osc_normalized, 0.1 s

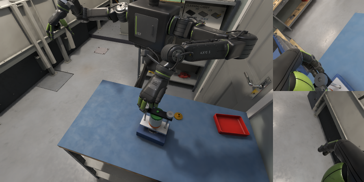R 438 -376 271, -1 0 -100, 92 -39 -1, 96, tips 15 -12 123, 24 105 124, 6 106 125, -10 40 66, -21 39 60. L 531 283 200, -1 0 -100, -100 7 1, 22, tips 15 -29 124, 24 -66 125, 6 -67 125, -10 -41 57, -21 -41 52. Base. Camera 829 422 639, -57 -37 -74, -57 82 2

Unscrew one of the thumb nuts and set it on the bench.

[0.000, 0.000, 0.000, 0.000, 0.000, 0.000, -1.00, 0.000, 0.000, 0.000, 0.000, 0.000, 0.000, 0.000, 0.000, 0.000, 0.000, 0.000, 0.000, 0.000, 0.000, 0.000, 0.007, -0.003, 0.000, 0.001, 0.001, 0.300, 0.86, 0.001, -0.019, -0.007, 0.003, 0.010, -0.002, 0.001, 0.012, -0.002, 0.000, 0.000, 0.000, 0.000, 0.000, 0.000, 0.000, 0.000, 0.000]
